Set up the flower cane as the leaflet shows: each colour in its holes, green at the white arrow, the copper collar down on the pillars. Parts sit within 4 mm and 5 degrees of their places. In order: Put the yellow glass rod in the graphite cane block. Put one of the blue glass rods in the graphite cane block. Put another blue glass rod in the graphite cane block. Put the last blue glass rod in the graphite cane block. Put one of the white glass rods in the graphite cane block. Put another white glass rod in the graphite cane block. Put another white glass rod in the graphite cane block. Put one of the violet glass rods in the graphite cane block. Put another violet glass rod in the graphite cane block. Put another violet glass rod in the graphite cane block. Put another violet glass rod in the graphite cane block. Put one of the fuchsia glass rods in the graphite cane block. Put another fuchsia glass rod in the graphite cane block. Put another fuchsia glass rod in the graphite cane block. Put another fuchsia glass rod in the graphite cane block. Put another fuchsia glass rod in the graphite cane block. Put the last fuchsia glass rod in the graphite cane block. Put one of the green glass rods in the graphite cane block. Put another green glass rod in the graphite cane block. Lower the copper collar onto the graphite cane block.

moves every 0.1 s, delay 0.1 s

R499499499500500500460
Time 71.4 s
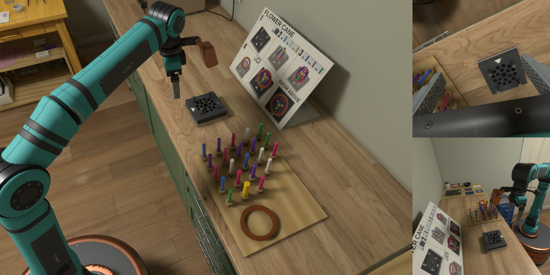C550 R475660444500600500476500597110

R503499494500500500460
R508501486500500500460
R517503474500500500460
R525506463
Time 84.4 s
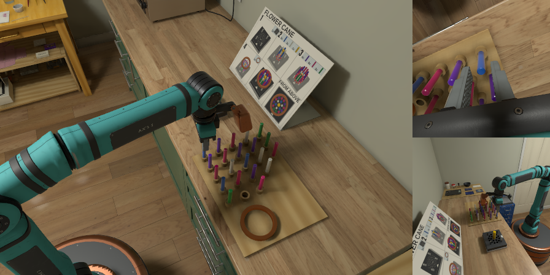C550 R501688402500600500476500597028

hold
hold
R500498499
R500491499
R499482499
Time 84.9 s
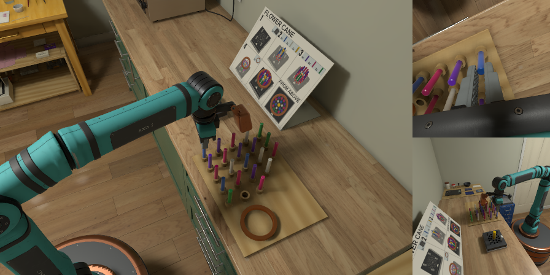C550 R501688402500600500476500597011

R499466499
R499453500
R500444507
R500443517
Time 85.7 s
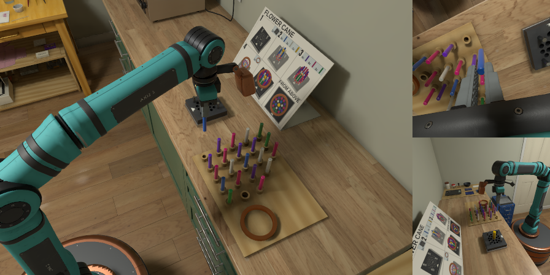C550 R501661413500600500476500597011

R500502566
R501502565
R501503564
R501502560
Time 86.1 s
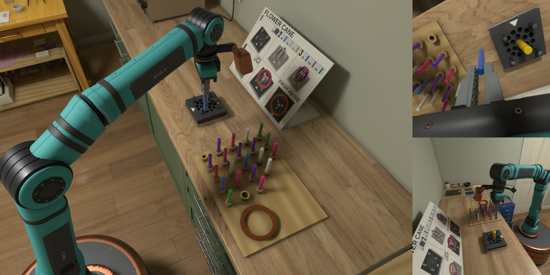C550 R502661440500600500476500597011

R500502548
R500501534
R499500517
R499499506
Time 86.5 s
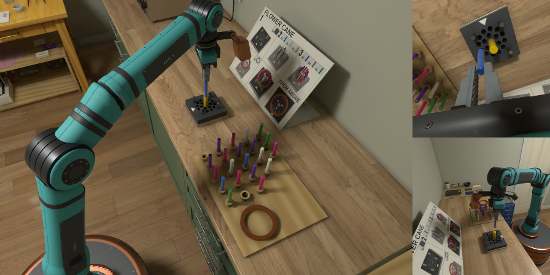C550 R502662456500600500476500597011

hold
hold
hold
R499509499
R499521500
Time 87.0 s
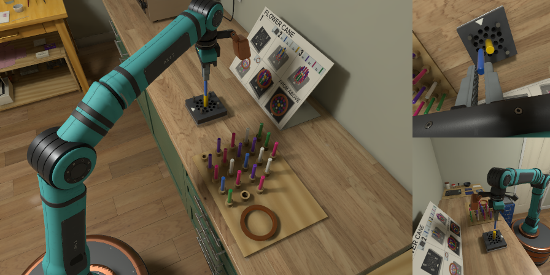C550 R502662457500600500476500597011

R498534499
R499538499
R499533498
R499524499
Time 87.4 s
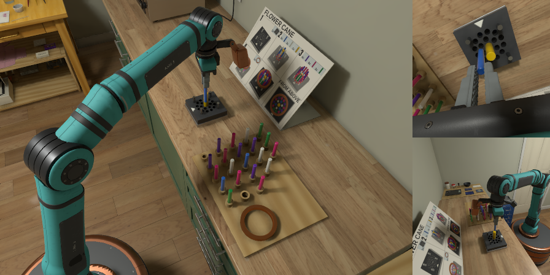C550 R502673458500600500476500597011

R499515499
R499511499
R499511499
R499511499
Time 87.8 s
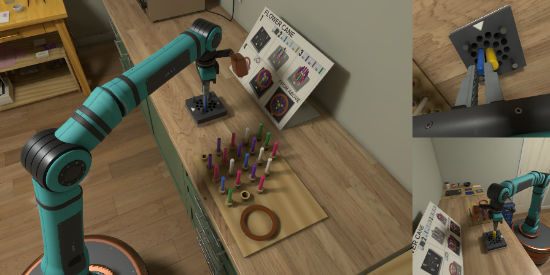C550 R502680458500600500476500597011

R499508499
hold
hold
hold
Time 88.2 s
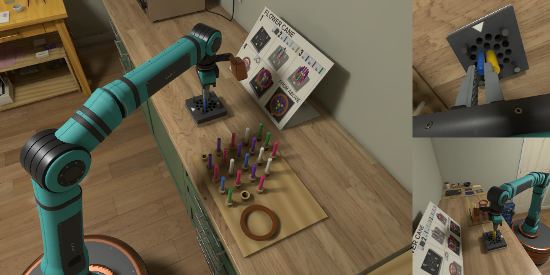C550 R502684458500600500476500597011

hold
R500498499500500500517
hold
hold
R499499498
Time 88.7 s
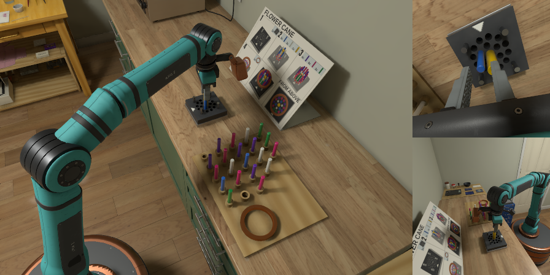C550 R502684458500600500476500597028

R499498498
R500494497
R502490494
R508489483
R514491469
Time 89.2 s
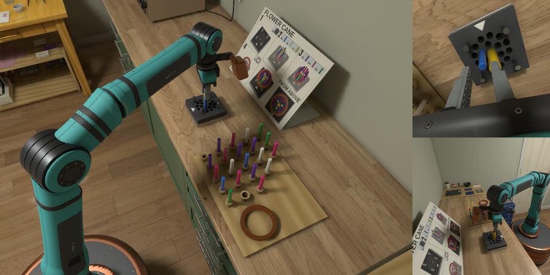C550 R502683457500600500476500597028

R521493456
R525495448
R527498445
R528499444
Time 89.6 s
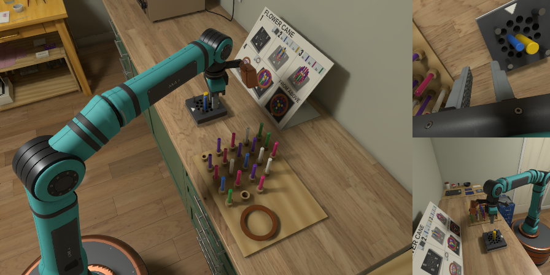C550 R510680441500600500476500597028

R527499444
R528499444
R528498444
R528499444
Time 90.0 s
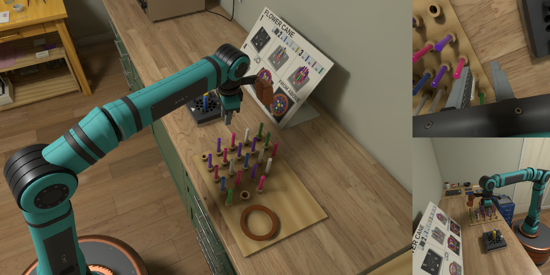C550 R520680422500600501476499597028

R527500444
R526502445
R524505450
R520510459
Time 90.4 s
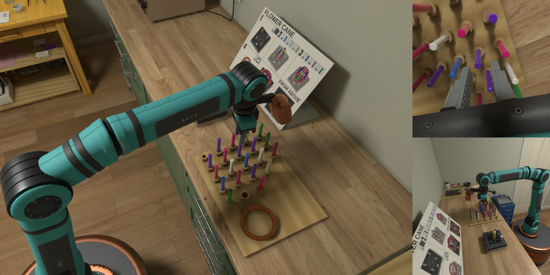C550 R529681405500600501476499597028

R513515472
R507517484
R502512494
hold
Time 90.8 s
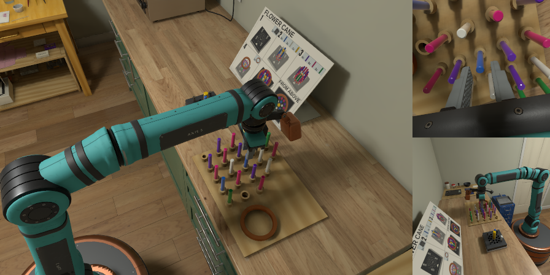C550 R535687393500600500476500597028

R499500499
hold
hold
R499499499500500500472
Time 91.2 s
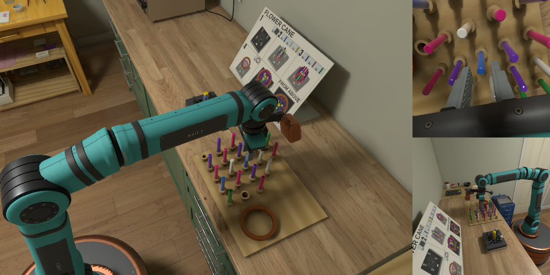C550 R535688393500600500476500597028

hold
hold
hold
R499497500
R499491500
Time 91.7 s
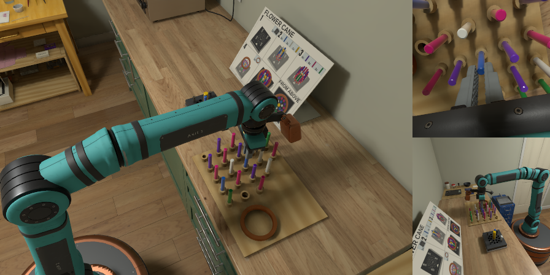C550 R535688393500600500476500597011

R499482500
R500467499
R499454500
R497445506
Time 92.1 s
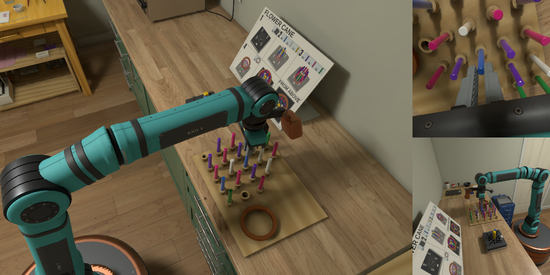C550 R535682393500600500476500597011

R492443514
R487454530
R481468544
R477485555
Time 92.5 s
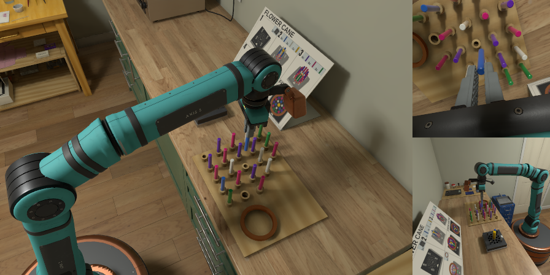C550 R533663397500600500476500597011

R475495559
R474500560
R475501560
R475502560
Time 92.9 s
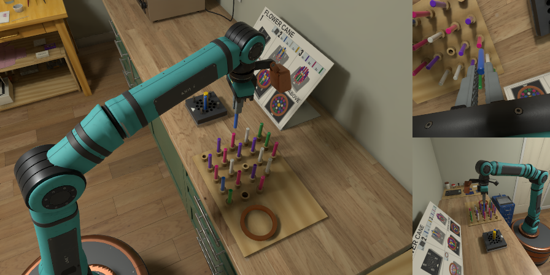C550 R526660415500600499476501597011

R475502559
R475501559
R476501558
R476501557
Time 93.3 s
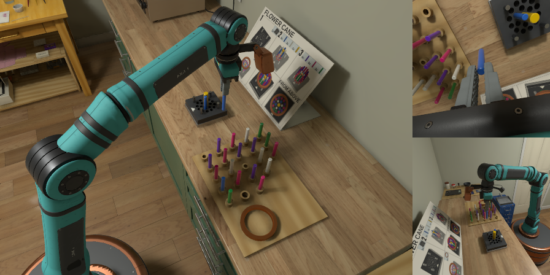C550 R516661440500600499476501597011

R477501554
R481501544
R486500531
R492499516
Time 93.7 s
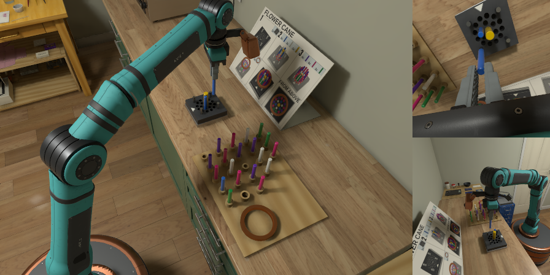C550 R508662460500600500476500597011

hold
R498498500
hold
hold
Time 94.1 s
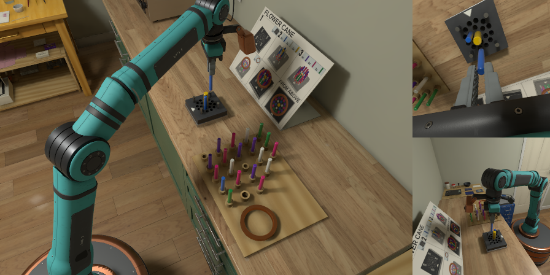C550 R506662464500600500476500597011

R499509499
R499521499
R499534499
R499538498
R499533498
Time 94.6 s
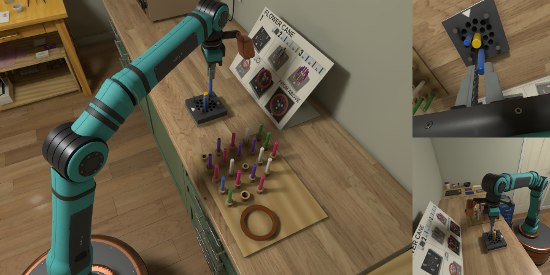C550 R506667464500600500476500597011

R499524498
R499515499
R499512499
R499511499
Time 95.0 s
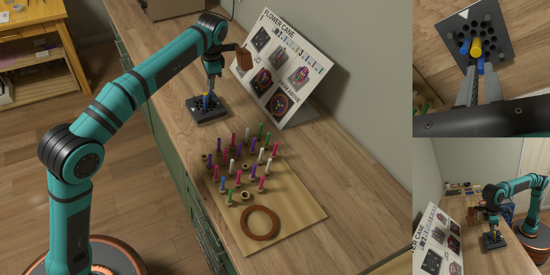C550 R506679464500600500476500597011

R500512499
R500508499
hold
hold
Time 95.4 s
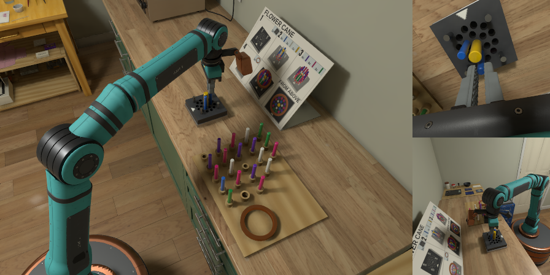C550 R506684464500600500476500597011

hold
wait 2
R499498499500500500517
hold
hold
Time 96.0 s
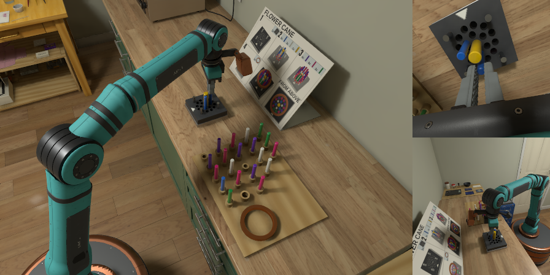C550 R506684464500600500476500597011

hold
R499496497
R500492496
R501489487
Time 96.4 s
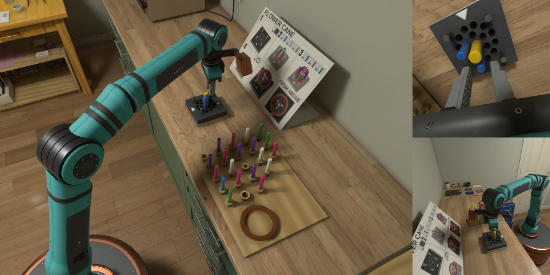C550 R506684464500600500476500597028

R502490474
R503492458
R504494446
R504496441
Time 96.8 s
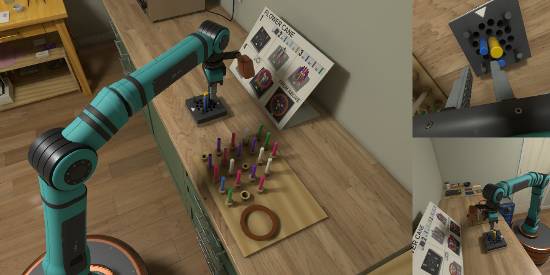C550 R508681454500600500476500597028

R505498438
R505498438
R505499438
R505498438
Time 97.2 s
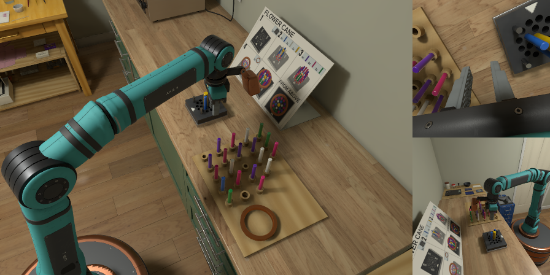C550 R510680433499600500476500597028

R505499438
R505498438
R504499438
R504498439
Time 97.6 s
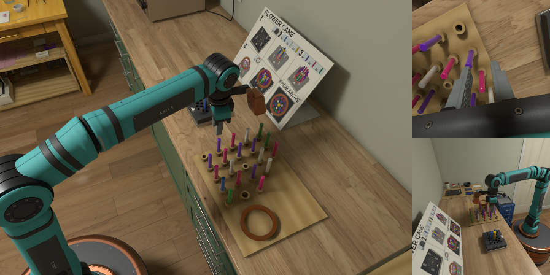C550 R512681411499600500476499597028

R505499438
R505499438
R505501438
R504503443
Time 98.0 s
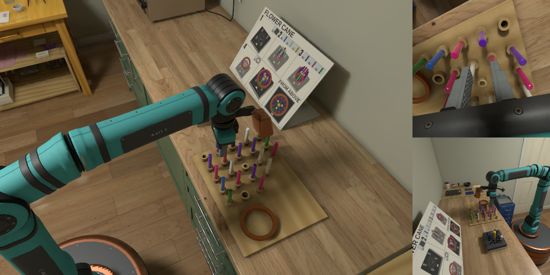C550 R514681389499600501476499597028

R504508450
R503513463
R501517477
R500515489
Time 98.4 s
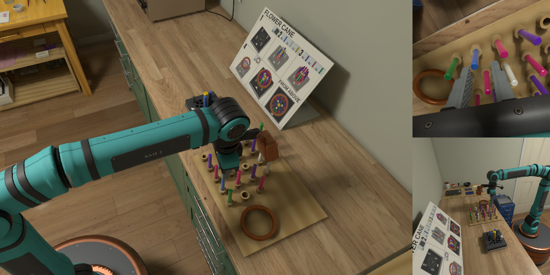C550 R515684372499600501476499597028

hold
R499502499500500499500
hold
hold
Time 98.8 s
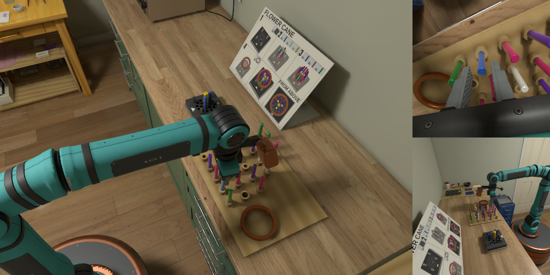C550 R515688370500600500476500597028

hold
R500499499500500500472
hold
hold
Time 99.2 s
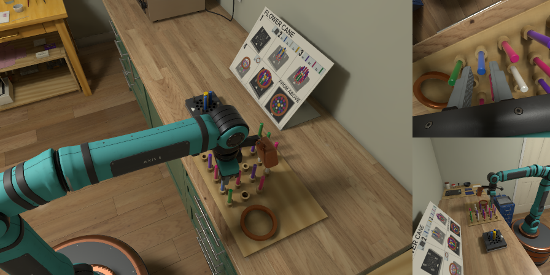C550 R515688370500600500476500597014

hold
R499495500
R499488500
R499476500
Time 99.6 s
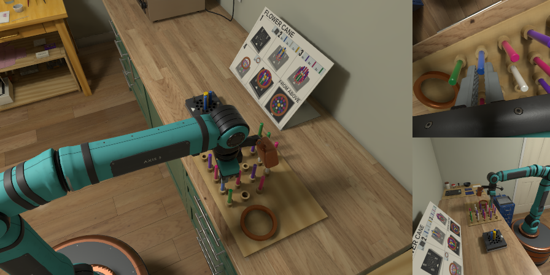C550 R515687370500600500476500597011

R499462499
R498450502
R497443508
R495448521
